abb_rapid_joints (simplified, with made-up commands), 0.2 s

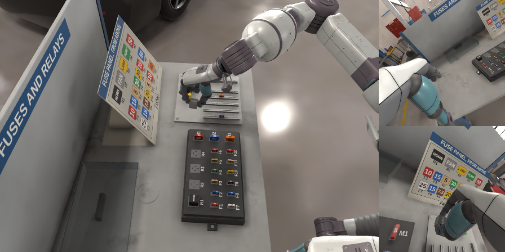R joints 149 66 -102 117 65 -81 71, 740 -341 122, 4 -4 -100, 94 -33 5, 10, tips 22 37 153, 23 80 155, 9 55 79. L joints 151 70 -67 136 -84 101 -114, 501 247 288, 0 0 -100, -100 0 0, 119, tips 22 14 152, 30 -130 154, 6 -130 154. Torso joints 279. Camera 740 411 905, 1 -63 -77, -100 -4 1
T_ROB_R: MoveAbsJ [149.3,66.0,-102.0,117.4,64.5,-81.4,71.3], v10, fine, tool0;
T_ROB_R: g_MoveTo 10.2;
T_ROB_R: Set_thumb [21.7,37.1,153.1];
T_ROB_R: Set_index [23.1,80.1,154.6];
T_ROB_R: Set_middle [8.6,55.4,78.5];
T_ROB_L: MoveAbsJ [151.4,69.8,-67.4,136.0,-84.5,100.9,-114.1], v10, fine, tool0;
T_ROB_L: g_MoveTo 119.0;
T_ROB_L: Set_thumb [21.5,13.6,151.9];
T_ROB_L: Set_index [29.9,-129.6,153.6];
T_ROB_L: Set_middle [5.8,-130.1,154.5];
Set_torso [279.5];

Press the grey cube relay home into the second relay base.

T_ROB_R: MoveAbsJ [148.6,65.9,-100.9,118.3,69.9,-70.5,56.8], v300, fine, tool0;
T_ROB_R: g_MoveTo 0.0;
T_ROB_R: Set_thumb [22.7,52.0,149.1];
T_ROB_R: Set_index [25.2,65.5,150.7];
T_ROB_R: Set_middle [8.6,55.4,78.4];
T_ROB_L: MoveAbsJ [151.5,69.8,-67.3,135.9,-84.4,101.0,-114.1], v10, fine, tool0;
